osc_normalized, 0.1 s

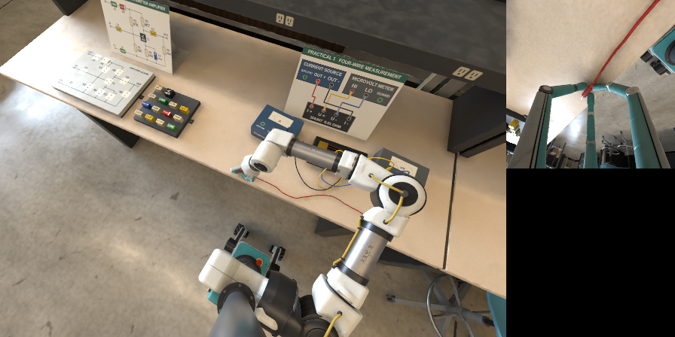R 403 220 12, 0 38 -93, -100 -9 -4, 12, tips 0 -14 200, 8 6 197, -12 7 200. Base. Camera 162 22 847, 31 18 -93, 48 -88 0

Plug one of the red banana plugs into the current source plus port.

[0.000, 0.000, 0.000, 0.000, 0.000, 0.000, 0.89, 0.000, 0.028, -0.008, -0.016, -0.009, -0.009, 0.021, -0.009, -0.011, 0.000, 0.000, 0.000]
